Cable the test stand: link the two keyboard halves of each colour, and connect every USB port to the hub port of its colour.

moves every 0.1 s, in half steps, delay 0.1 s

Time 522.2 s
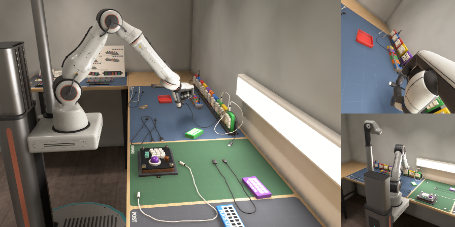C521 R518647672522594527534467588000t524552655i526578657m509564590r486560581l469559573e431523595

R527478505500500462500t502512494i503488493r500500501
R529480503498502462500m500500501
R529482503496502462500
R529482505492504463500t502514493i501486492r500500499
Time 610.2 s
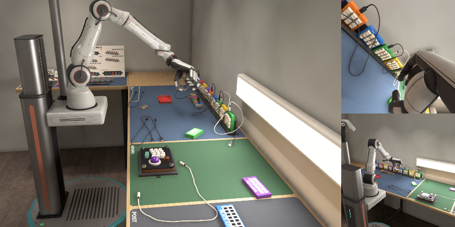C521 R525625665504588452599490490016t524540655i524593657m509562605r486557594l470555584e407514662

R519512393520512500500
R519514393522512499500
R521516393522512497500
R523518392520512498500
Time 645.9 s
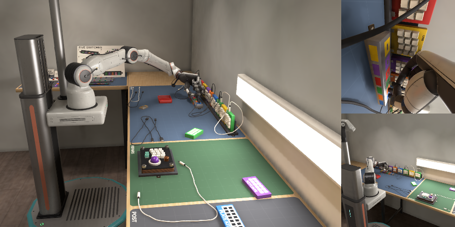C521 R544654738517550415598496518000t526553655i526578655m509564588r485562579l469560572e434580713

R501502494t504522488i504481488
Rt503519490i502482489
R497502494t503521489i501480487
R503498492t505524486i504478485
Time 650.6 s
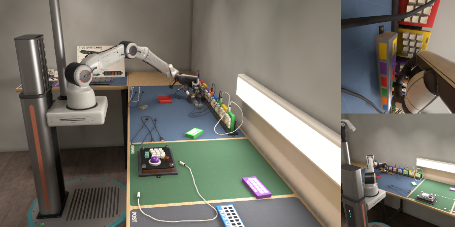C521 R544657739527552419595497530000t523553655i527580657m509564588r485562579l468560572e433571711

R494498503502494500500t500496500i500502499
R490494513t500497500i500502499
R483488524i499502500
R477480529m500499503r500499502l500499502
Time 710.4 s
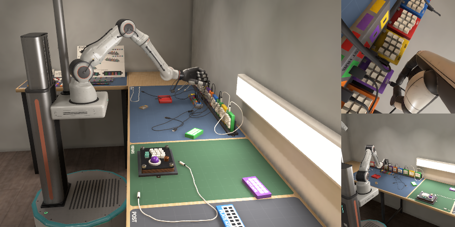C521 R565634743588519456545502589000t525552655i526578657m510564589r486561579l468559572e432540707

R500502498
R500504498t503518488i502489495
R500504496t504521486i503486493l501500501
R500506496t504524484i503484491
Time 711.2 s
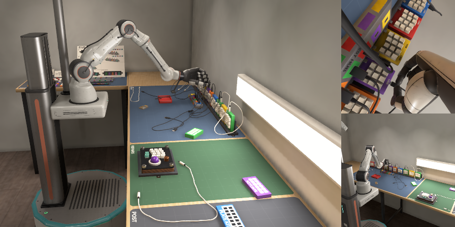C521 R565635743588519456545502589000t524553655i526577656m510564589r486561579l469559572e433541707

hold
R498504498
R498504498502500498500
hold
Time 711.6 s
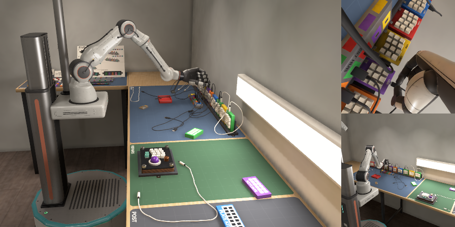C521 R565635743588519456545502589000t523553655i526577656m510564589r486561579l469559572e433541707

R498506498500498498500
R498508498
R498510498
R498512498
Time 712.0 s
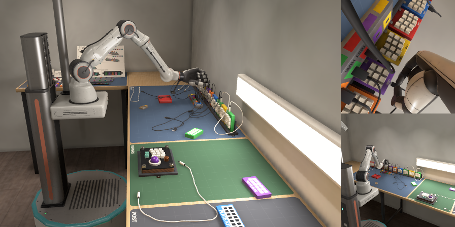C521 R565635743588517457544501590000t523553655i526577656m510564589r486561579l469559572e433541707

R498514498
R500514498
hold
hold
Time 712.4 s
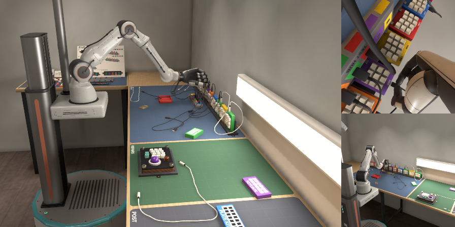C521 R565636744588517457544501590000t523553655i526577656m510564589r486561579l469559572e433542708

R498514498502502502500
R498514496502504502500t508532477i505476486
R498522496502504502500
R498530496
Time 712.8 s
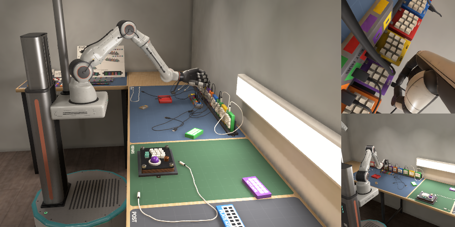C521 R565636743588518456545500589000t523553655i526578656m510564589r486561579l469559572e433542708

Rt506529481i506473481
hold
R500516496
R500508496
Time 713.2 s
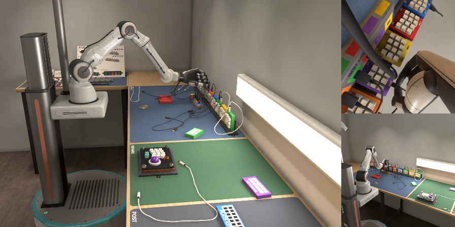C521 R565637744588518455546500589000t522553655i526577657m510564589r486561579l469559572e434543708

R500504496
R500502496
hold
hold
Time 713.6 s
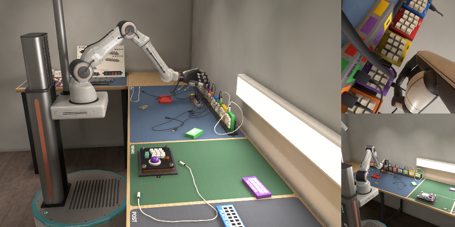C521 R565637744587519455546500589000t523553655i526577656m510564589r486561579l469559572e433542708

R500498496
R500496496
R500494496
R500492498
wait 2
R500494498t503516491i503486491
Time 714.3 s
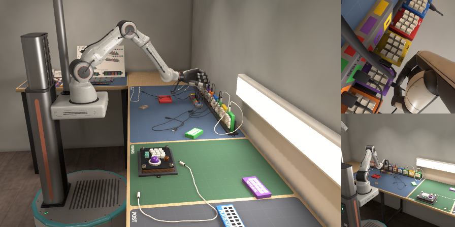C521 R565637744587519455546500589000t523553656i527577656m510564589r486561579l469559572e433542708

R500498496t499500500i500499500
R498500496t499499500i498501500
Rt498498500i497502500
Rt500498500i499503500
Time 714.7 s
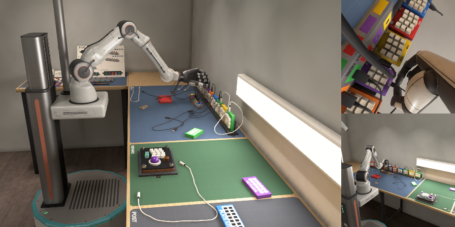C521 R565636744587518455546500589000t523552656i527578657m510564589r486561579l469559572e433542708

R498500498t500497500i500503500
R492498501t501495499i499507500m500499506r500498505l501498504
R483494506t501497499i499505500m499499508l500498504
R473488511m499499508r500497510l501497508
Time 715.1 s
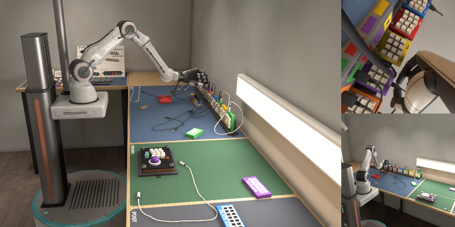C521 R565637744587519455546500589003t523548656i526582657m510563590r486561580l469559573e433542708

R465484514m499500509r500499506l501499505
R458472519m500500507r500500505l501500504
R454462520t500501500m500499505r500500503l501500502
R469472514m500500503r500500503l500500502
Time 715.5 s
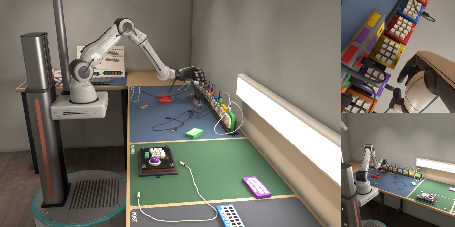C521 R558633747587519455546500589006t524547655i525586657m509562602r486558589l469556580e428538709

R488490501l500500502
Rm500501502r500499502l500500502
hold
R498496498t500497500i499503500m500500501l501499501
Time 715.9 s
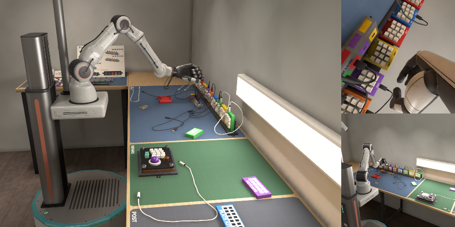C521 R554630749587519455546500589005t524548655i525586657m509562605r486558593l469556583e425535709

R488482497t500495500i499505500r500500501l501499501
R475466491502498500500t500495500
R461450477508494497500
R453444457514492498500
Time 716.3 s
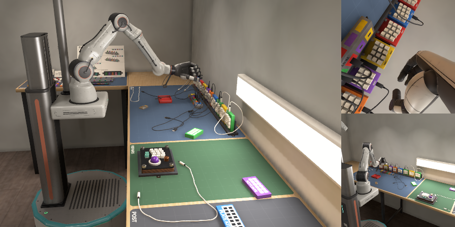C521 R550625748588519456544499590012t524543655i525590657m509562606r486557594l470555585e423532708

R452450437522490499500
R456460423528486501500
R462472416531484504500
R466480416533486508500
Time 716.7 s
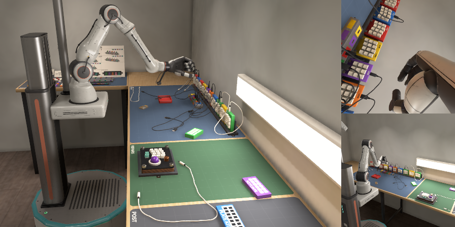C521 R540616736592525469535483592012t524542655i524591657m509562606r486557594l470555585e413520696

R469488415533488510500
R473494415532490512500
R475496414532490516500
R478498416530492518500
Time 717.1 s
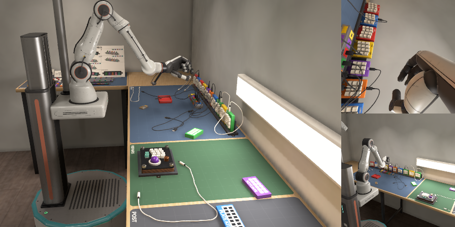C521 R534614719591539486529463588012t524542655i524591657m509562606r486557594l470555585e406514683

R480502418528492519500
R480504418529492521500
R480506418527492523500
R482504418527492525500
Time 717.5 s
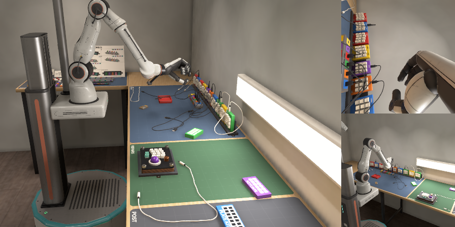C521 R529615702585553503530449581012t524542655i524591657m509562606r486557594l470555585e403513673

R484506417525492527500
R486508417522492530500
R486508419518492532500
R484508419516492532500
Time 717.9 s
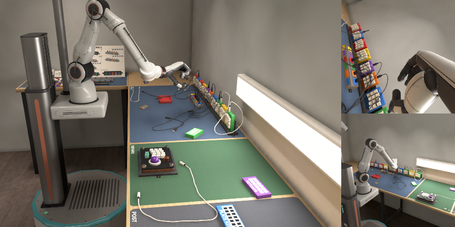C521 R524618685572567519536442573012t524542655i524591657m509562606r486557594l470555585e404513665

R484510419512492533500
R486510421508492535500
R489510423505492538500
R487510425501492538500
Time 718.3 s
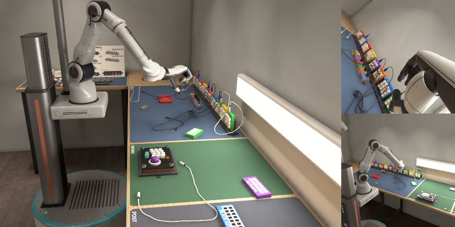C521 R520621669552580529545445571012t524542655i524591657m509562606r486557594l470555585e406515657

R487510429496494537500
R488508433494496537500
R490508435490498537500
R491508439488498536500
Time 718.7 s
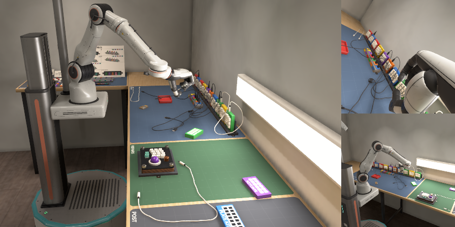C521 R516624654526592530555461573012t524542655i524591657m509562606r486557594l470555585e410519651

R491508443486500534500
R489508447484502532500
R490508451482504532500
R490508453482504530500
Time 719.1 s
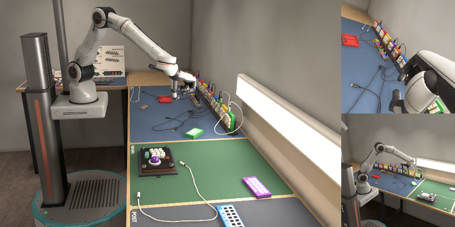C521 R513626640501598520563483576012t524542655i524591657m509562606r486557594l470555585e415522647

R492506453485506522500
R493506457490508513500
R493502475
hold
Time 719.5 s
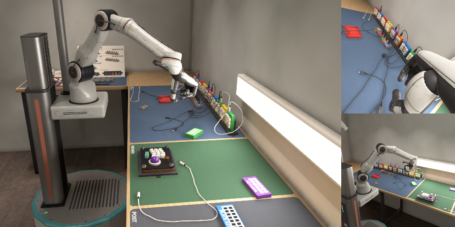C521 R511628630487598512568500573012t524542655i524591657m509562606r486557594l470555585e418525645

hold
R498498502
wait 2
R498498502
R498498504
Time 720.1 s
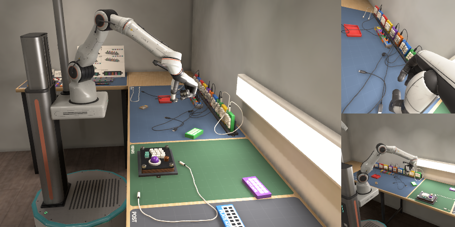C521 R510628630487599511568500573012t524542655i524591657m509562606r486557594l470555585e418525645

hold
hold
hold
R496502515504502500500t501505500i501495500
R495504529510504497500t501510497i501493497m500500498r500500498l500500499
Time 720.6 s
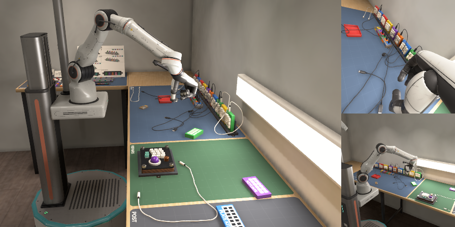C521 R511628630487599511568500573012t524542655i524591657m509562606r486557594l470555585e418525645

R498504531515510490500t500504500i500498500m500501500r499500500l500501500
R499502524520518485500t500503498i500496498m500500499r500500499
R496504521522524483500t501511495i502487494m500500497r500500497l500501497
R496506519522526485500t500498500i500499500m500500501r500500501l501500500
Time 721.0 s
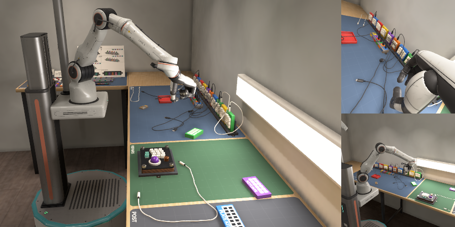C521 R511629637495597522573489567004t525549654i525586656m509562605r486557593l470556584e416524645

R498506520520526485500t501505498i501494498m500500499r500500499l501500499
R498506518518528486500t499493504i498507504m500500503r500500502l500499502
R498506520517530488500i499505503
R499506522517530488500
